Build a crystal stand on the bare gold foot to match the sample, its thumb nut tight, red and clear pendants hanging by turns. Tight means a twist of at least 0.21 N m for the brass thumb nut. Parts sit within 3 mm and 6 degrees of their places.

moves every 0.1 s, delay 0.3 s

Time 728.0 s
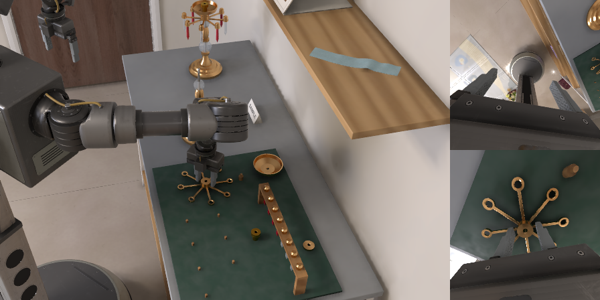C542 R489818564500600500589500455037e505714516 L376736625500600500582500442110e321649653

R500500500
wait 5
R500488500
R500474501
R499459506
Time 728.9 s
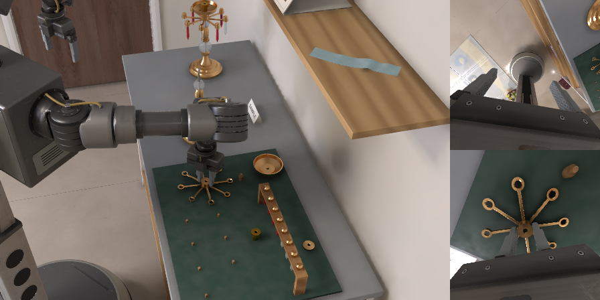C542 R489818564500600500589500455031e505714516 L376736625500600500582500442110e321649653

R497450512e498470504
R497444520
R497442526
R496441530500500500500e492462519
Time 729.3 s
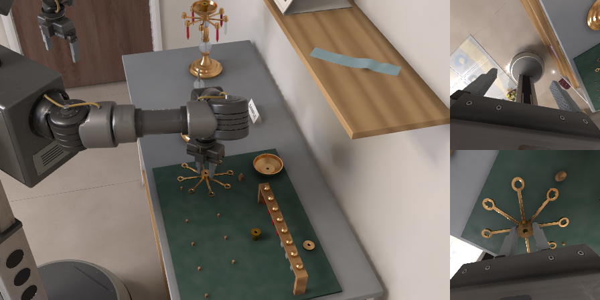C542 R489807565500600501589500455031e505710514 L376736625500600500582500442110e321649653

R495441532e488455523
R495443532501500500500e485455523
R496444533e482455522
R496444535e479457524
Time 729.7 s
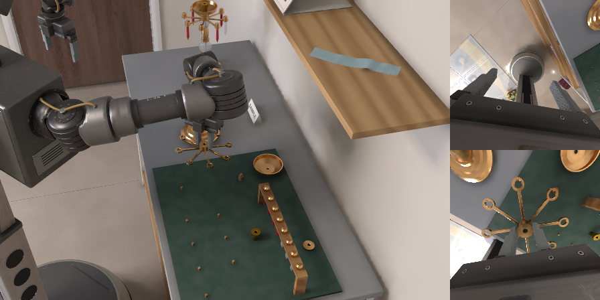C542 R488781577500600501590500455031e502691521 L376736625500600500582500442110e321649653

R496447537e475457527
R495451541500500499500e472460531
R495456546501500499500e470468536
R494468550e471481542
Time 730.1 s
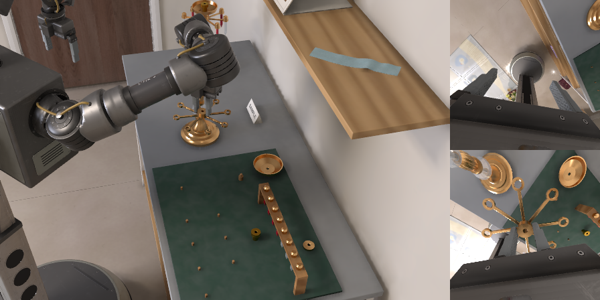C542 R486761589500600502589500455031e496678528 L376736625500600500582500442110e321649653

R494481554e471492548
R494493557
R495502555
R495505546
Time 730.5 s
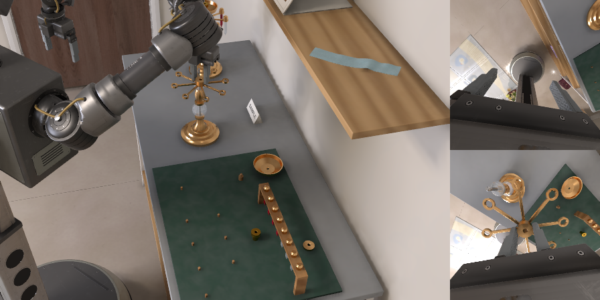C542 R485745608501600502589500455031e485665543 L376736625500600500582500442110e321649653

R496505533
R498504517
hold
R501500499
